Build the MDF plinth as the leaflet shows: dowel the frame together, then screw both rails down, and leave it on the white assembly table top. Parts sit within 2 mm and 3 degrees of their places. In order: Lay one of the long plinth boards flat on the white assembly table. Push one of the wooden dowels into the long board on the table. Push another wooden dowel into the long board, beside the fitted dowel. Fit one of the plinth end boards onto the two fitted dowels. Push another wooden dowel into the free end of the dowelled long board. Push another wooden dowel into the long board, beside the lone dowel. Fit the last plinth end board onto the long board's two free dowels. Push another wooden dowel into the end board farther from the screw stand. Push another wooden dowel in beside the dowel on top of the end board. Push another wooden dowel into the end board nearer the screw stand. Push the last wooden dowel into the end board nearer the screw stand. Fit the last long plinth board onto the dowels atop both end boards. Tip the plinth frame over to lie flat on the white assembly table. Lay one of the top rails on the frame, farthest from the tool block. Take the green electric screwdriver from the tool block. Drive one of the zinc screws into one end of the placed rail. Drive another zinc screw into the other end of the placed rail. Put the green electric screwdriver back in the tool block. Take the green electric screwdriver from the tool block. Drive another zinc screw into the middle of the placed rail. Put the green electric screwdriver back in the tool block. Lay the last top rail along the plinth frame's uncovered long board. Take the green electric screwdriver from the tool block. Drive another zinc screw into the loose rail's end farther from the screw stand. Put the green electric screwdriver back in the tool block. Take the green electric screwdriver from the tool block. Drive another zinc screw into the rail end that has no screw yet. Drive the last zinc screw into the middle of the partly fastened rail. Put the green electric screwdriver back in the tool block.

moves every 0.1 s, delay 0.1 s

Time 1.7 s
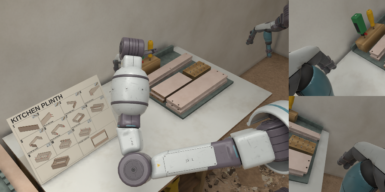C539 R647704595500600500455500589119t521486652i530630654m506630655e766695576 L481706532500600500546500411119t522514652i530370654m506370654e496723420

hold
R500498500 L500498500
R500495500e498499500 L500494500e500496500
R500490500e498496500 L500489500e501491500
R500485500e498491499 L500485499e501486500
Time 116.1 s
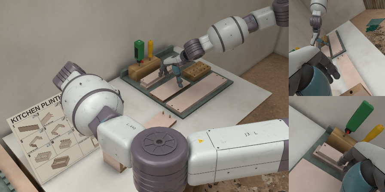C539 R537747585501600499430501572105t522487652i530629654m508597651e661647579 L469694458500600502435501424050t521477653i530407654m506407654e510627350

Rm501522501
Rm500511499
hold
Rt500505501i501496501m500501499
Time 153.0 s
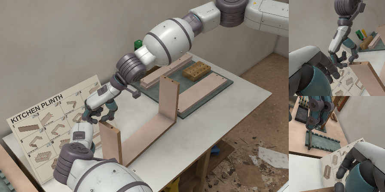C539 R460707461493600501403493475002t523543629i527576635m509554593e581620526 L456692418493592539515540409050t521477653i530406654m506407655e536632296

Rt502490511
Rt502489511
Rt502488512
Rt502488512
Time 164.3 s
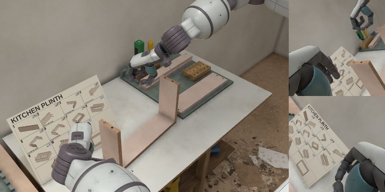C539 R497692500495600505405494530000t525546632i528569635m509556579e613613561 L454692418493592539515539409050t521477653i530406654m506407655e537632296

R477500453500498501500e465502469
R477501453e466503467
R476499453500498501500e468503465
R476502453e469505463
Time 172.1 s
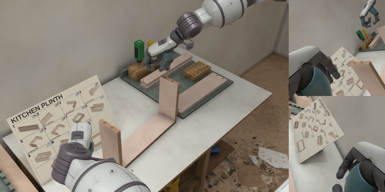C539 R517701539495600504400495500005t524540633i526576635m509554592e647616578 L454692418493592539515540410050t521477653i530406654m506407655e537631295

R526515544500497500500e535505510
R527514543499497500500e533505508
R528514543499498500500e533505506
R528515543500498500500e531506505
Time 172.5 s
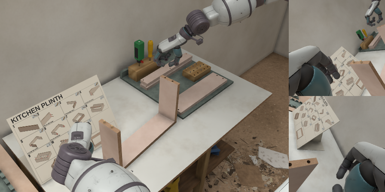C539 R529707558494600503400494496005t524540633i526576635m509554592e663618582 L454692418493592539515540409050t521477653i530406654m506407655e537632295

R529516543500498500500e530507504
R529517542e529509503
R528514542500498500500e528508502
R529516542e526509501
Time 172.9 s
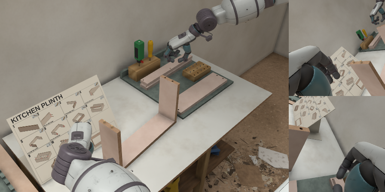C539 R542714577494600503400494493005t524540633i526576635m509554592e677621583 L454692418493592539515540410050t521477653i530406654m506407655e537631295

R530519542500498500500e525512501
R529516542e523511500
R530518541500498500500e521513499
R529517541e519513499
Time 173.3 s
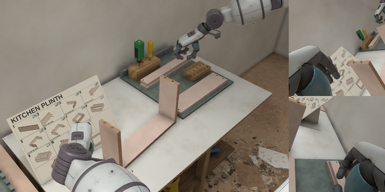C539 R555721595493600502401494490005t524540633i526576635m509554592e687626584 L454692418493592539515540409050t521477653i530406654m506407655e537631296

R530521540500499500500e516514499
R529522539500498500500e512515499
R527522539501498500500e510515498
R527527536501498500500e505517498
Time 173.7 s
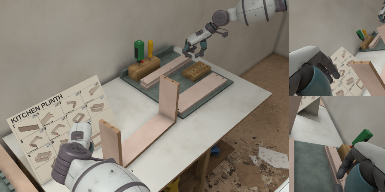C539 R568730612493600502401493488005t524540633i526576635m509554592e695632583 L454692418493592539515540410050t521477653i530406654m506407655e537632295

R523532530e500518498
R517535524e495518498
R509533513e493517499
R503525505e494512499
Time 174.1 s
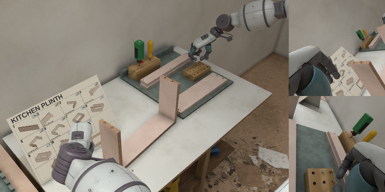C539 R578744624493600502401493486005t524540633i526576635m509554592e695640582 L455692418493592539515540409050t521477653i530406654m506407655e537631296

R500513501
hold
hold
R501501499
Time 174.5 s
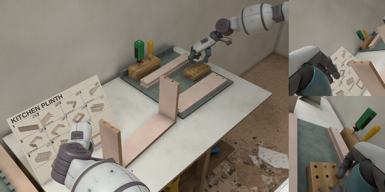C539 R578749625493600502401493486005t524540633i526576635m509554592e693643582 L454692418493592539515540409050t521477653i530406654m506407655e537631295

hold
hold
R498507500499499501500
R497514500498499501500
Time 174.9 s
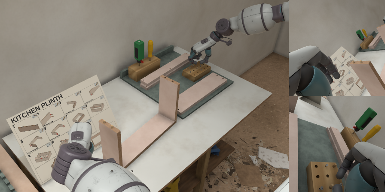C539 R578749624493600502401493486005t524540633i526576635m509554592e694643582 L454692418493592539515540409050t521477653i530406654m506407655e537631296

R497517500
R498514501501500500500
R499511500
R500509500
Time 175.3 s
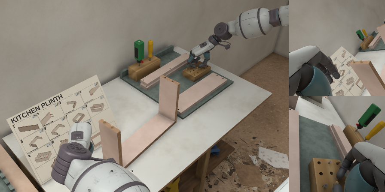C539 R577756624492600501401493485005t524540633i526576635m509554592e691648581 L454692418493592539515540409050t521477653i530406654m506407655e537631296

R501505500
hold
Ri500501501
R500503500
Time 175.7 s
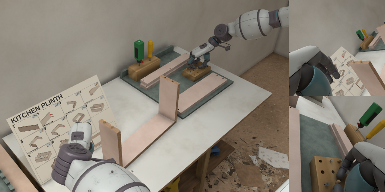C539 R577757624492600502401492485004t524540633i527576635m509554592e690649581 L455692417493592539515540409050t521477653i530406654m506407655e537631296

Ri500500501
Rt500502500i500497500
Rt500504500i500495500
hold
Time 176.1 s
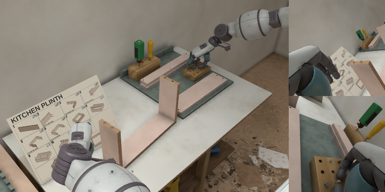C539 R577757624492600502401492485003t524541633i527574635m509554592e690649581 L455692418493592539515540409050t521477653i530406654m506407655e537631296

Rt500504500i500495500
Ri500495500
R501503500t500499501
Rt500500499i500499499
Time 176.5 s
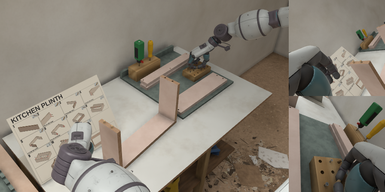C539 R577757624492600502401492485000t524544633i527569635m509554592e690649581 L454692418493592539515540409050t521477653i530406654m506407655e537631296

R501504500t501503498i501498498m500500497
Rt501506497i501496497m500499496
Rt501505498
Rt501505499i501495499m500500496
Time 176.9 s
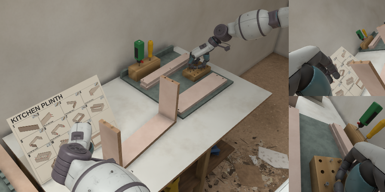C539 R577757625492600502401492486000t524545632i528569634m509554589e690650581 L454692418493592539515540409050t521477653i530406654m506407655e537632296

Rm500500496
Rm500500496
Rt501506498i500495498m500500496
hold
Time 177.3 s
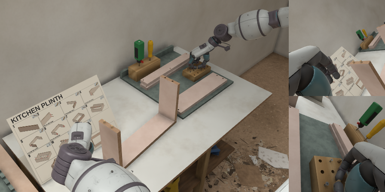C539 R577757625492600502401492486000t524545632i528568635m509553585e690649581 L454692418493592539515540409050t521477653i530406654m506407655e537631296

R501500499m500500496
R501496500
R500491500
R499488500m500502498
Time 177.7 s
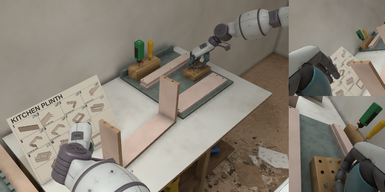C539 R577756624492600502401492486000t524545632i527568635m509554580e690649581 L454692418493592539515540409050t521477653i530406654m506407655e537632295

R500487500
R500484500
R496477495
R492469488500501500500e507479503
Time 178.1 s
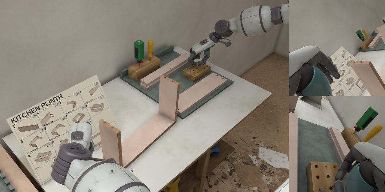C539 R577749624492600502401492486000t524545632i527568635m509555579e692646581 L454692418493592539515540409050t521477653i530406654m506407655e537631295

R486465478500502500500
R480467469
R477472463
R475475461500501499500e494482502
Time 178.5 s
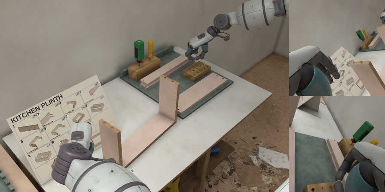C539 R569735614492600502401492487000t524545632i527568635m509555579e695637582 L455692418493592539515540409050t521477653i530406654m506407655e537631296

R474477461e490482502
R474478460e487484502
R475480459499500500500e486485501
R474480459
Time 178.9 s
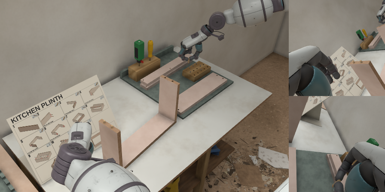C539 R558725597493600503401493488000t524545632i527568635m509555579e691630583 L454692418493592539515540409050t521477653i530406654m506407655e537631296

R474479459499501500500
R477481458
R478478458e482486500
R478478457e480485500
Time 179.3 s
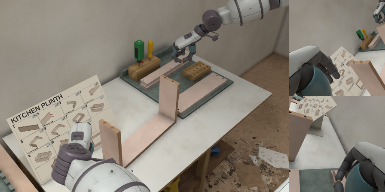C539 R547716579493600502401493489000t524545632i527568635m509555579e684624584 L454692418493592539515540409050t521477653i530406654m506407655e537631296

R479479457e479488499
R479479457
R478477457500501500500
R478481457
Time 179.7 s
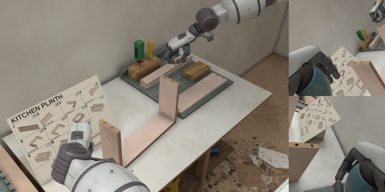C539 R537706560493600502401493490000t524545632i527568635m509555579e675619583 L454692418493592539515540410050t521477653i530406654m506407655e537631295

R478481457e471491495
R478480457500501501500e471489494
R479483459e471492494
R482490462500502500500e470496493
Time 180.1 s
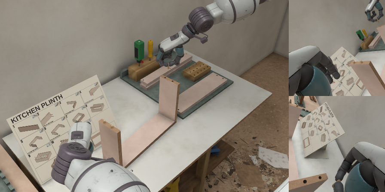C539 R527698542493600502401493491000t524545632i527568635m509555579e663615582 L454692418493592539515540409050t521477653i530406654m506407655e537631296

R488499475
R494508490
R500514499
hold
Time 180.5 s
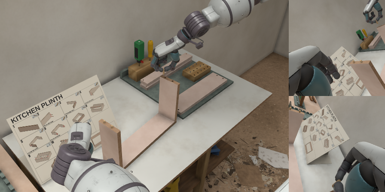C539 R523699533493600503400493493000t524545632i527568635m509555579e654615580 L454692417493592539515540409050t521477653i530406654m506407655e537631296

hold
hold
hold
hold
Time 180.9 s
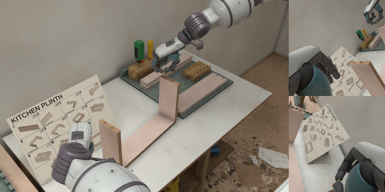C539 R523700533493600502401493493000t524545632i527568635m509555579e654616580 L454692418493592539515540409050t521477653i530406654m506407655e537631296

R503504502
R506508504
R508510505
R507508504
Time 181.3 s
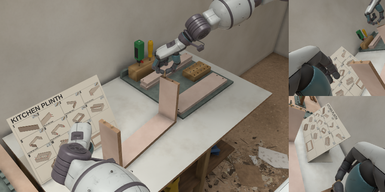C539 R524702534493600502401493493000t524545632i527568635m509555579e655617580 L454692418493592539515540409050t521477653i530406654m506407655e537631296

R503507503
R499505502
R497504501
R497503501
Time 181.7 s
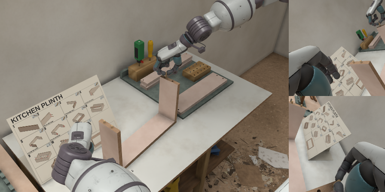C539 R525704535493600502401493493000t524545632i527568635m509555579e656619581 L454692418493592539515540409050t521477653i530406654m506407655e537631296

R499503500
R500503500
R500503500
R500504500
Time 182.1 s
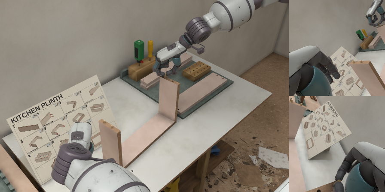C539 R525705535493600502401493493000t524545632i527568635m509555579e656619580 L454692418493592539515540409050t521477653i530406654m506407655e537631296

hold
hold
hold
Rt501504499i500497499
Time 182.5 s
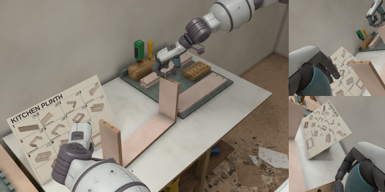C539 R525706535493600502401493493000t524545632i527568635m509555579e656620580 L454692418493592539515540409050t521477653i530406654m506407655e537631296

R500500500t500501500i500499500
Rt500499500i500501500
R500499500
R500497500t500499500i500501500
R500494500t500499500i500501500
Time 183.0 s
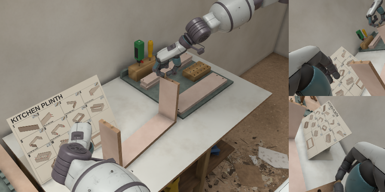C539 R525706535493600502401493493000t523544633i527570635m509555579e656620581 L454692418493592539515540409050t521477653i530406654m506407655e537631296

R500490500t500496499i499504499e499492499
R499487500t500496500m500500501
R493490499i499505500m500499506
R489497498t501499501m500500507
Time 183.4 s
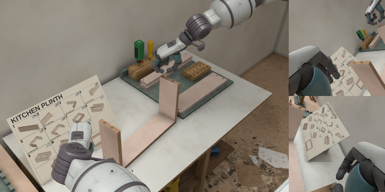C539 R525701535493600503401493493004t523540632i527573634m509555579e656617580 L454692418493592539515540409050t521477653i530406654m506407655e537631296

R489503499m500500507
R492506499i500501501m500500507
R497509500m500499506
R500510501m500499505
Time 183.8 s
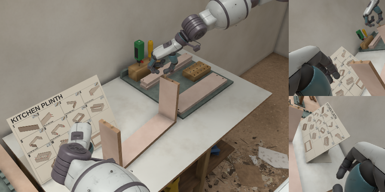C539 R520703535493600502401493493005t524540633i526576635m509555589e652617579 L454692418493592539515540409050t521477653i530406654m506407655e537631296

R501513501
R500514501
R500515501t500499502
R500516501t500499503
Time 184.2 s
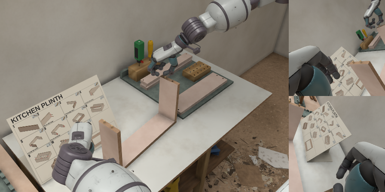C539 R521706535493600502401493493004t524541631i527576636m509554592e651619579 L455692418493592539515540409050t521477653i530406654m506407655e537631296

R500517501e497506500
R500519501t500498505e497506499
R499519501t501496506
hold
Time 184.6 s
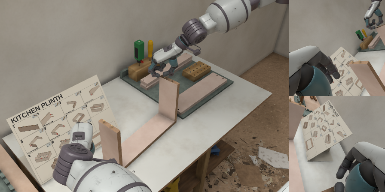C539 R521707535493600502401493493001t523544629i527576636m509554592e651619579 L455692417493592539515540410050t521477653i530406654m506407655e536631296

Rt502494507
Rt502493508
R499516501t502492509
R499507501t502492509
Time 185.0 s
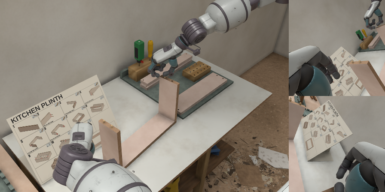C539 R521707535493600502400493493002t523543629i527576636m509554592e651619579 L455692417493592539515540409050t521477653i530406654m506407655e536631296

R500496503t502491510
R504487510
R510481520
R518488533500501501500t500498500e527492506
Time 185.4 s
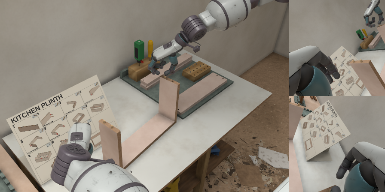C539 R522703537494600503400494493009t525536639i527576636m509554592e653618580 L454693418493592539516540409050t521477653i530406654m506407655e537632295

R523504542t499504496e530498506
R523515546500501500500t499505495e530505506
R520518547500501500500t499505496e528506505
R520519546t500503497e526507504
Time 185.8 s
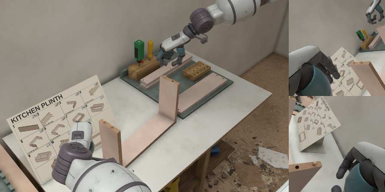C539 R532704555493600503400493494006t524538635i527576636m509554592e666617582 L455692418493592539515540410050t521477653i530406654m506407655e537631295

R521518546500501500500e524507503
R522518545500502500500t500500499e522507502
R521520544e519509502
R520522545500501499500e516510501
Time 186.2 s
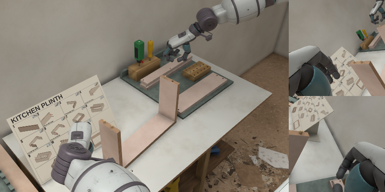C539 R541712575493600503400493496004t524540633i527576636m509554592e677620583 L454692418493592539515540410050t521477653i530406654m506407655e537631295

R520524545500502499500e514511501
R518522544500502500500e512511500
R519526543500502500500e509514500
R518524544e508515500
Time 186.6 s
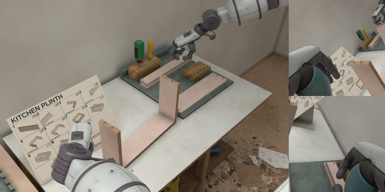C539 R550722594493600502400493498005t524540633i527576636m509554592e683625584 L454692418493592539515540409050t521477653i530406654m506407655e537631296

R519527543500502500500e505517500
R518528542
R516529539501502500500
R514536530
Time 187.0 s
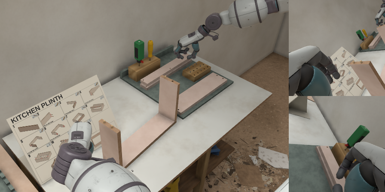C539 R558733613493600502400493500005t524540633i527576636m509554592e686632583 L454692418493592539515540410050t521477653i530406654m506407655e537631295

R509539520
R504533510
R501523502e493510498
R500511500
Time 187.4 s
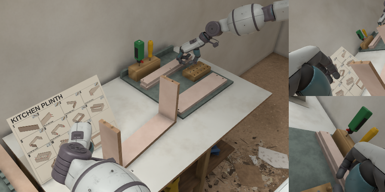C539 R561748620493600502400493501005t524540633i527576636m509554592e684642582 L454692418493592539515540409050t521477653i530406654m506407655e537631295

hold
hold
hold
R500507499
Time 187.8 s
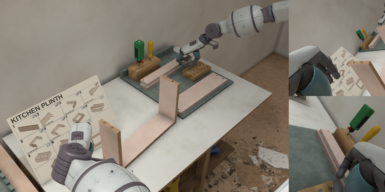C539 R561749620493600503400493501005t524540633i527576636m509554592e682643582 L454692418493592539515540409050t521477653i530406654m506407655e537631296

R500514498
R500516498
R500513500
R500511500
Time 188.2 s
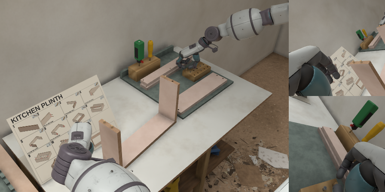C539 R561754619493600503400493501005t524540633i527576636m509554592e681646582 L454692418493592539515540409050t521477653i530406654m506407655e537631296

R500510500
hold
hold
R500503500
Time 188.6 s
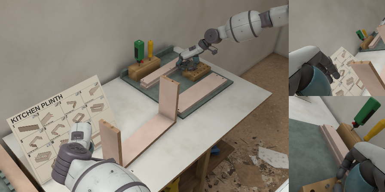C539 R561757620493600503400493501004t524540633i527576635m509554592e680648581 L454692417493592539515540409050t521477653i530406654m506407655e537631296

hold
Ri500499500
Rt500504501i500496500
Ri501495500
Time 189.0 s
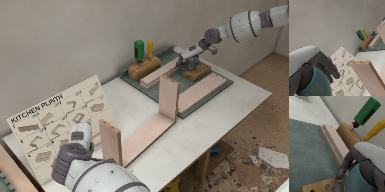C539 R561757620493600503400493501004t524540633i527576635m509554592e680648581 L454692418493592539515540409050t521477653i530406654m506407655e537631296

hold
Rt500503500i501495500
R500503500i500496500
Rt500503500i500496500
